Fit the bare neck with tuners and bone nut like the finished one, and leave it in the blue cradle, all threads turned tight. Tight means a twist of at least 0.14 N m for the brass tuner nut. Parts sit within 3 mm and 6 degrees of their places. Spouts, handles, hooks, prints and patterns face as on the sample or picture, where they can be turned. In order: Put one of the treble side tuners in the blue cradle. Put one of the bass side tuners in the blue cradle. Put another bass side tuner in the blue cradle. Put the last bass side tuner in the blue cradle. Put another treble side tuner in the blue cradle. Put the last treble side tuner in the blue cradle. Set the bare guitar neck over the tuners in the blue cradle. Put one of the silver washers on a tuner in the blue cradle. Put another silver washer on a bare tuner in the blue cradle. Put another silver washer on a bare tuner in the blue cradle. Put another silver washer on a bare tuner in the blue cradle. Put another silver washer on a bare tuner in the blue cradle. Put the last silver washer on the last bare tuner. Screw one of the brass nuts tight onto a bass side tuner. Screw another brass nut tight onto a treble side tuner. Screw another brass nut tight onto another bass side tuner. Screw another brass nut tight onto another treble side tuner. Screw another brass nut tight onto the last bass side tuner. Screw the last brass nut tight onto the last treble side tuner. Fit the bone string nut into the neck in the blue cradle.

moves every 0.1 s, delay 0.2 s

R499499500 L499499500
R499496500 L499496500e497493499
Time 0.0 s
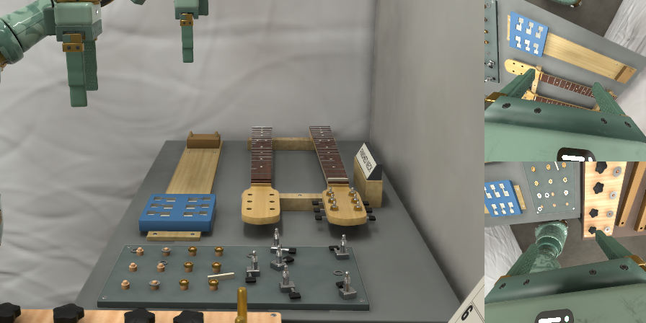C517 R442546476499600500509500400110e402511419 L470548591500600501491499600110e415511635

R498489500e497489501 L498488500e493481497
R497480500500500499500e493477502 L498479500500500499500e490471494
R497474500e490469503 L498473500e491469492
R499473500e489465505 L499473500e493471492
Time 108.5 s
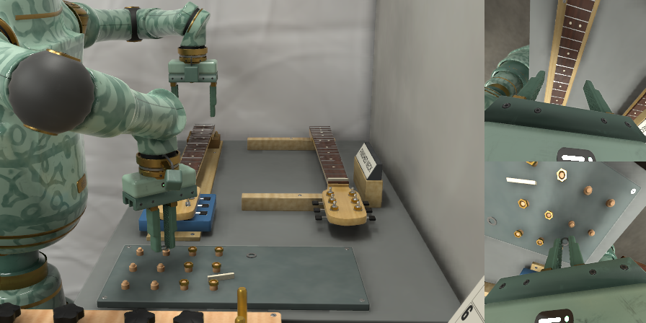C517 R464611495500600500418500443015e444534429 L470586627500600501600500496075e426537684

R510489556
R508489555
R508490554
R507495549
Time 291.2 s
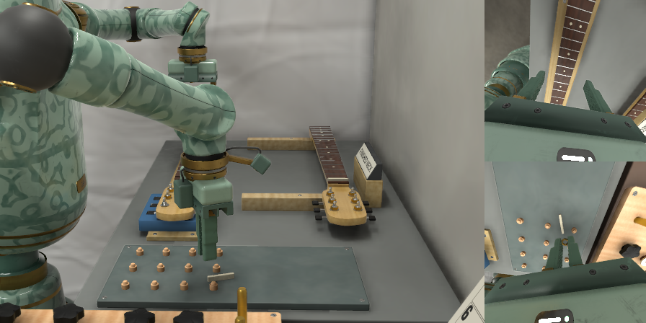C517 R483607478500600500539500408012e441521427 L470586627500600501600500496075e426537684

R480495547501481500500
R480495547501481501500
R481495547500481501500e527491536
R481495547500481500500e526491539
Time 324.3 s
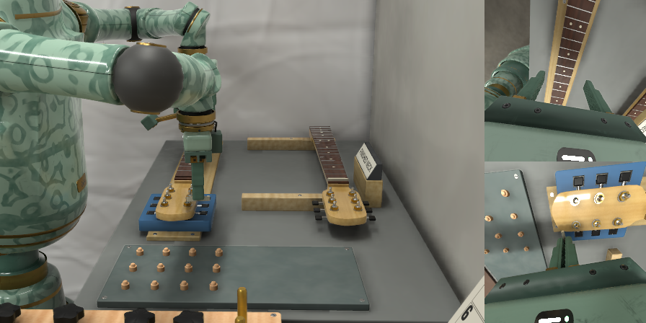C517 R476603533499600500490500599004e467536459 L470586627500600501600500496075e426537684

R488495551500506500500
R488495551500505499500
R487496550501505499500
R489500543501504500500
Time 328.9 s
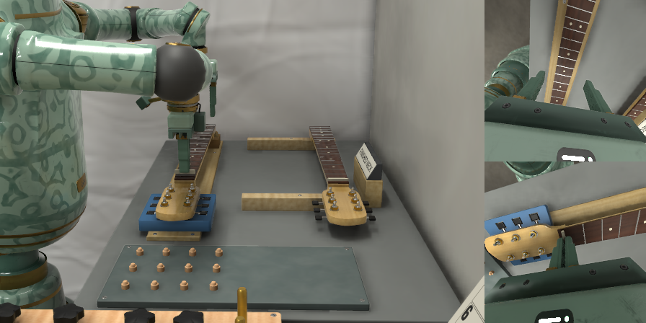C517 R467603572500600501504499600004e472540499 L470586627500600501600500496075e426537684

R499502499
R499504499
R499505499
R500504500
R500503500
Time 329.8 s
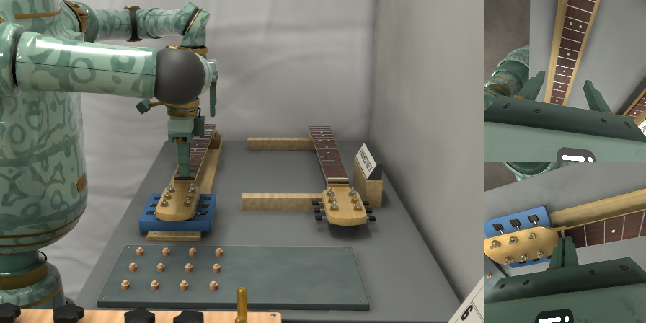C517 R467606572499600501504499600004e472541499 L470586627500600501600500496075e426537684

R500503500
R501506499
R500506499
hold
hold
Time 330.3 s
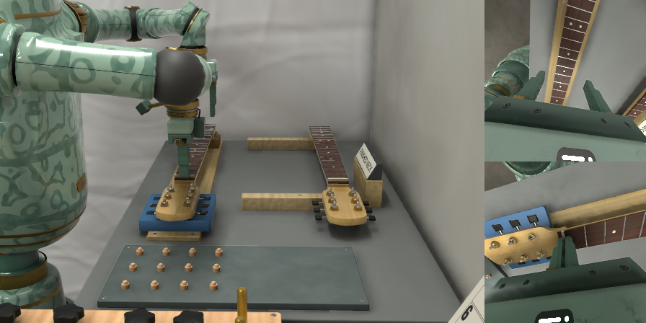C517 R467606572499600501504499600004e472542499 L470586627500600501600500496075e426537684

R500503499
R500501499
R500500499
hold
R500500500
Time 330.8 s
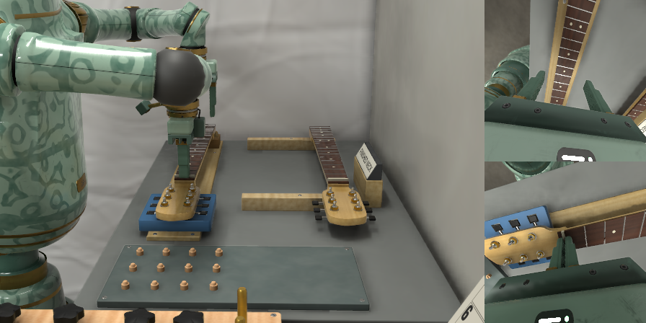C517 R467606572499600501504499600004e472542499 L470587627500600501600500496075e426537684

hold
hold
hold
R500499500
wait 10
R499499500
hold
hold
R500499499
hold
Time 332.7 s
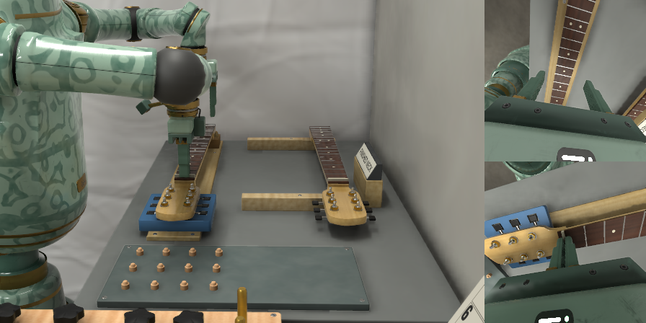C517 R467606572499600501504499600004e472542499 L470586627500600501600500496075e426537684

R500499500
R500496500
R500492500
R499495499
R499501500
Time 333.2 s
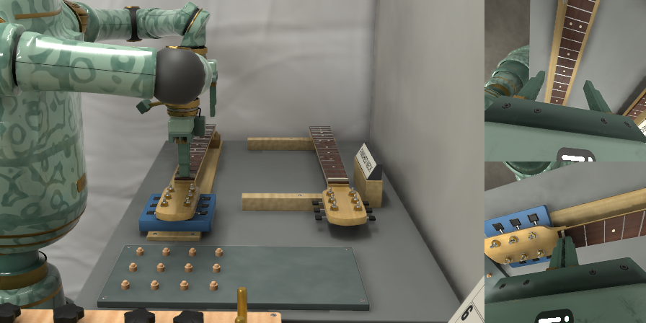C517 R467605572500600501504499600004e472541499 L470586627500600501600500496075e426537684

R500504500
R500503500
hold
hold
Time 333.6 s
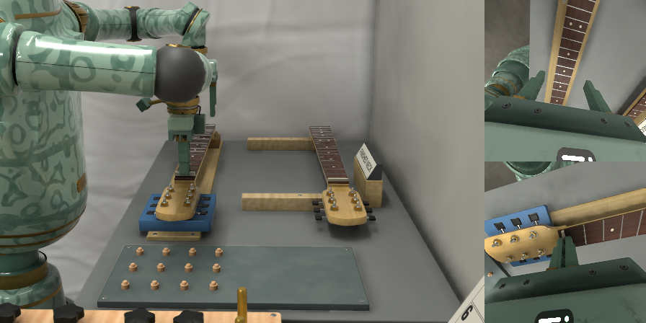C517 R467605572499600501504499600004e472541499 L470586627500600501600500496075e426537684

hold
R500500500500500500510
hold
hold
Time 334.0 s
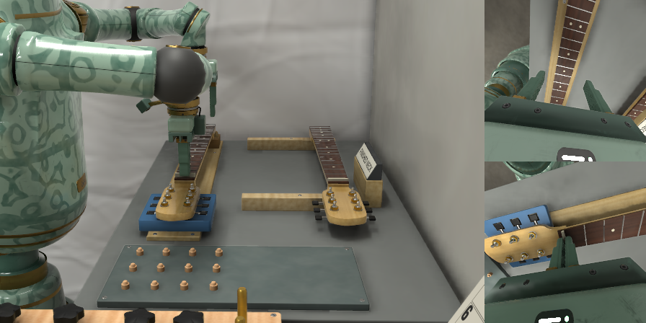C517 R467605571499600501504499600006e472541499 L470586627500600501600500496075e426537684

R499499500
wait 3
R500501499
R500503499500500500486
hold
hold
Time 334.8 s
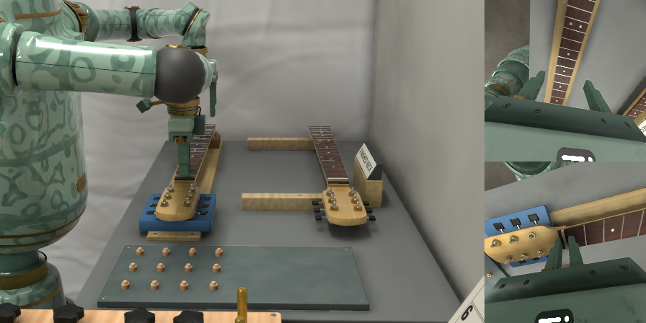C517 R467605571499600501504499600014e472541499 L470586627500600501600500496075e426537684

hold
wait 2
R499497500
R499493500
R500487500
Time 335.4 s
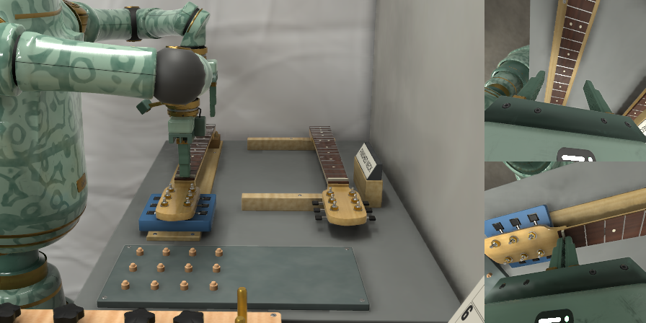C517 R467606571499600501504499600004e472541499 L470586627500600501600500496075e426537684

R500483500
R499479500
R499479500
R499487500
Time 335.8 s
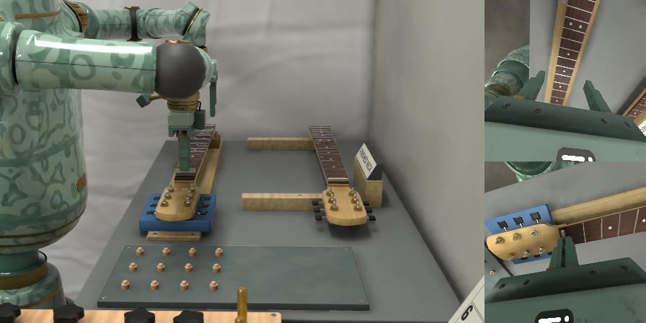C517 R467601571499600501504499600004e472539499 L470586627500600501600500496075e426537684

R500495500
hold
hold
R499507500
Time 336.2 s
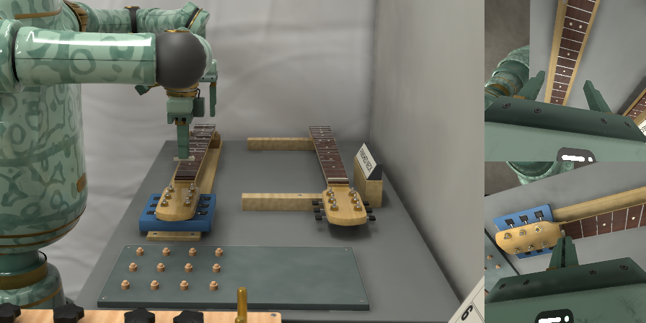C517 R467596571499600501504499600004e472535499 L470586627500600501600500496075e426537684

R499515500
R500519500
R500518500
R499512500
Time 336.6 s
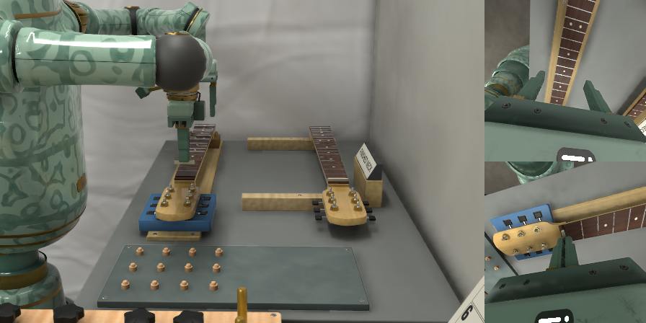C517 R467599571499600501504499600004e472537499 L470586627500600501600500496075e426537684

R499506500
R500503499
R500502499
hold
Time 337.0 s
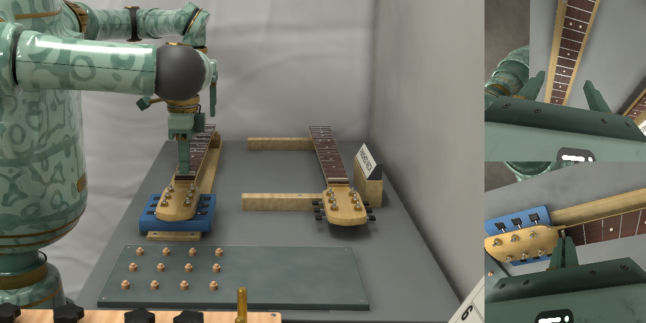C517 R467604572499600501504499600004e472540499 L470586627500600501600500496075e426537684

R499500500
hold
hold
R500500500500500500510
hold
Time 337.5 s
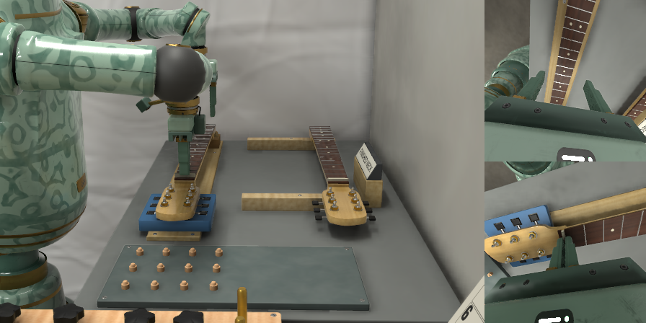C517 R467605571499600501504499600004e472541499 L470586627500600501600500496075e426537684

hold
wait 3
R499502500
R499504500500500500486
hold
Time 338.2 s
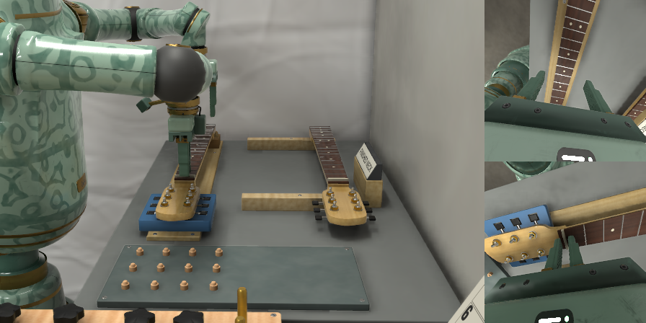C517 R467605571499600501504499600014e472541499 L470586627500600501600500496075e426537684

hold
hold
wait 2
R500496499
R500492499
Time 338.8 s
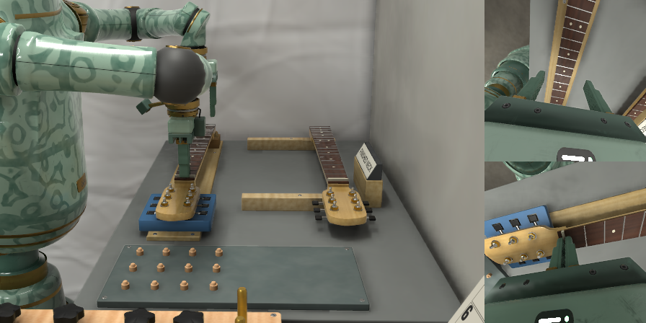C517 R467606572499600501504499600004e472541499 L470586627500600501600500496075e426537684

R500487500
R499485500500496500500
R499489500500478500500
R500495500500459500500
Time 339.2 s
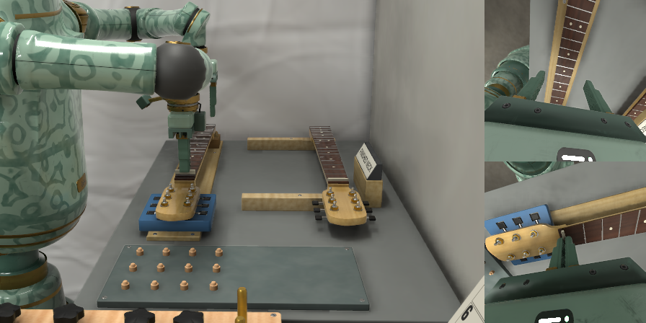C517 R467602571499600501504499600004e472539499 L470586627500600501600500496075e426537684

R500499500500448500500
R500500499500446499500
R500500499500445499500
R500499500500445500500
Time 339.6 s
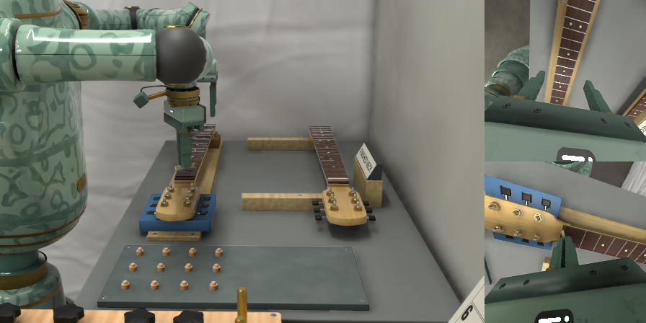C517 R467601571499600501448499585004e472534500 L470587627500600501600500496075e426537684

R499499500500446500500e500492501
R499499500500446500500
R500500499500445500500
R500500500500445500500
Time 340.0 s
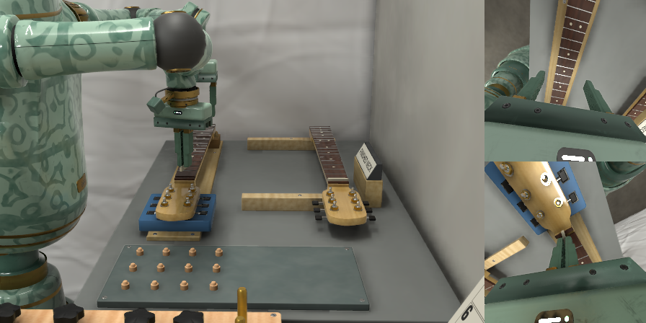C517 R467601571499600501403499524004e472529501 L470587627500600501600500496075e426537684

R499499500500446500500
R499499500500446500500
R500499500500445500500
R500500500500445500500
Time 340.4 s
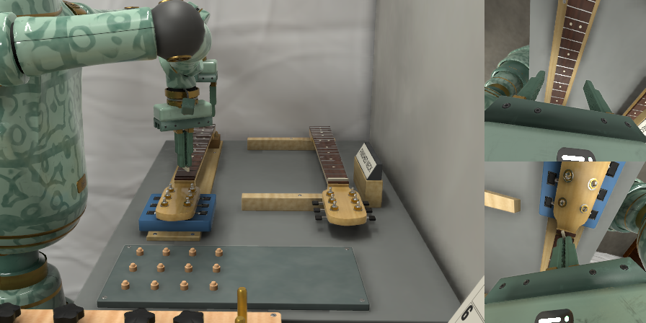C517 R467601571499600500414500448004e472524502 L470586627500600501600500496075e426537684

R500500500500445500500
R499501500500449500500
R500506500500467500500
R499510500
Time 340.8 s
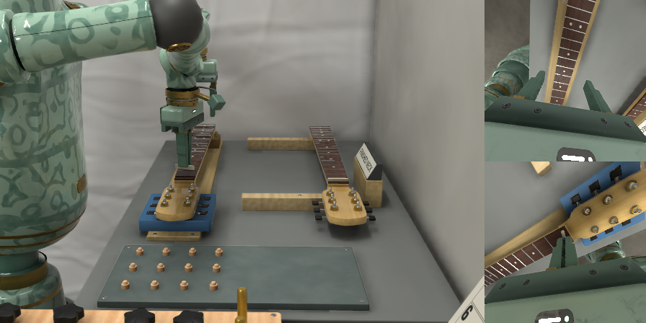C517 R467601571499600500476500403004e471520503 L470586627500600501600500496075e426537684

R499508499500498500500
R500503499
hold
hold
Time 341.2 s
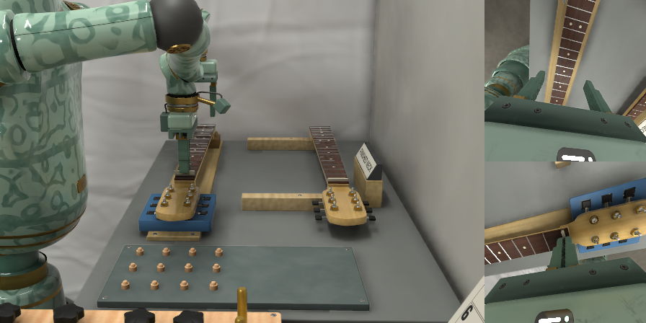C517 R467604571499600500496500400004e471521504 L470587627500600501600500496075e426537684

R499501501
R500502501
R500503501
R500503500
R499503500
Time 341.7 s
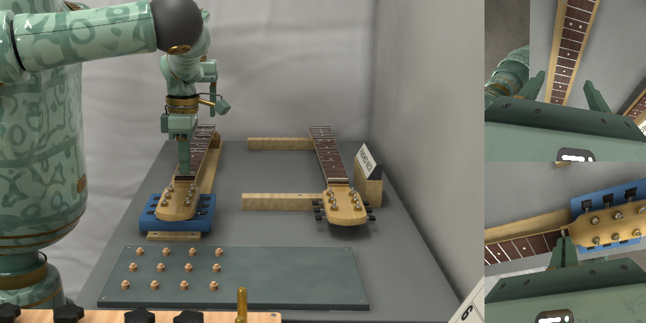C517 R467605571499600500496500400004e471522504 L470586627500600501600500496075e426537684

R499503500
R500502500
hold
hold
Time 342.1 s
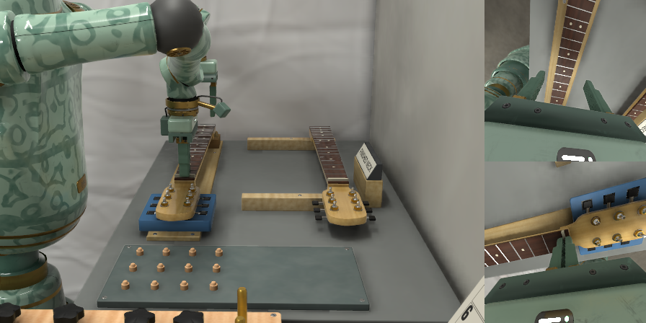C517 R467606571499600500496500400004e471522504 L470586627500600501600500496075e426537684

hold
R502486496
R505475489
R511479474
R518493459
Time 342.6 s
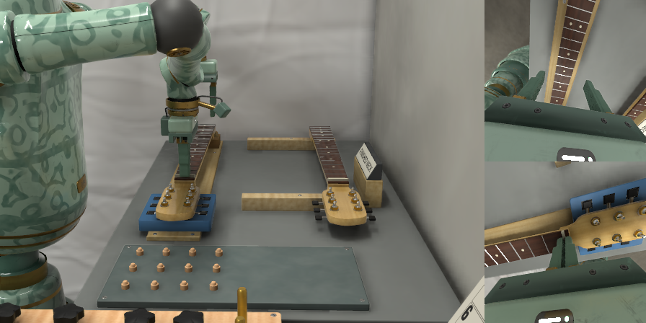C517 R467604571499600500496500400004e471521504 L470587627500600501600500496075e426537684

R523500451
R523502450
R522504451
R522507452
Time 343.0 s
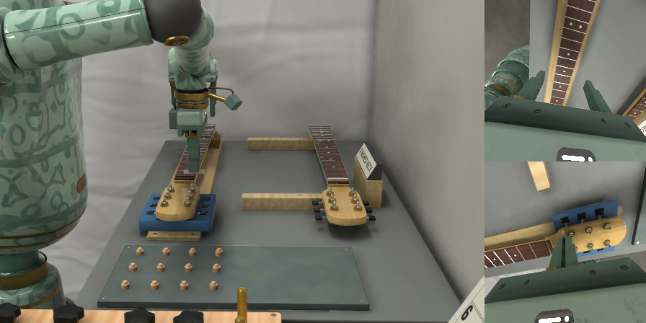C517 R474599556499600501496501400004e472517489 L470587627500600501600500496075e426537684

R523511452
R523513452
R522515452
R521515453
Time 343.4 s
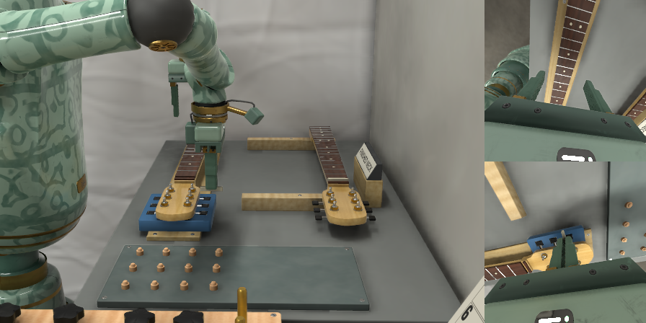C517 R484602536499600501496501400004e469517471 L470586627500600501600500496075e426537684

R522515453
R522515453
R522515453
R521515453
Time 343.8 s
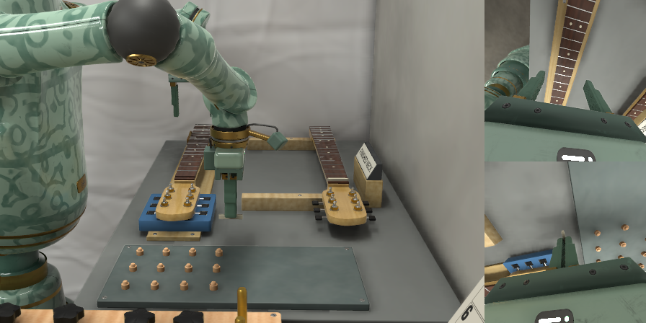C517 R493609516499600501496501400004e465520458 L470586627500600501600500496075e426537684

R520514456
R518512461499500499510
R512503476
R504496491
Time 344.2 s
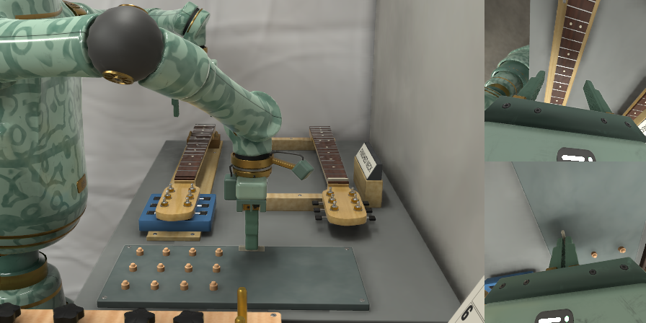C517 R502615497499600501496501400004e461524449 L470586627500600501600500496075e426537684

R500494500
hold
hold
hold
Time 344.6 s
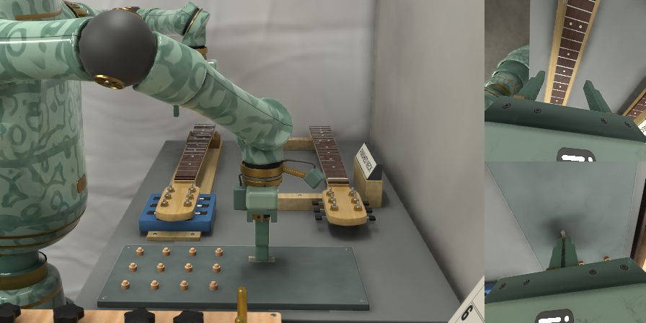C517 R505615491500600500496500400004e460524447 L470586627500600501600500496075e426537684

R500499500
hold
hold
hold
R500500504500500500486
